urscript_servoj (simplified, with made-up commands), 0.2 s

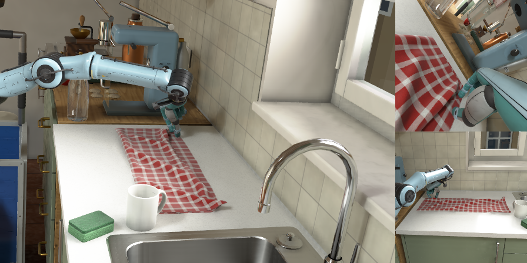R joints -68 40 14 39 42 94 -129, 422 804 21, -8 33 -94, -98 -19 2, 14, tips 18 33 148, 18 78 149, 7 51 88, -12 48 79, -25 46 71. Camera 2249 284 711, -89 30 -34, 28 95 11
servoj([-1.1837, 0.7053, 0.2363, 0.6751, 0.7315, 1.6361, -2.2597])
rq_move(224)
set_thumb([0.018, 0.033, 0.148])
set_index([0.018, 0.078, 0.149])
set_middle([0.007, 0.051, 0.088])
set_ring([-0.012, 0.048, 0.079])
set_little([-0.025, 0.046, 0.071])

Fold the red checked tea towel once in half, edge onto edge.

servoj([-1.1839, 0.7039, 0.2398, 0.6784, 0.7307, 1.6319, -2.2621])
set_little([-0.026, 0.046, 0.071])
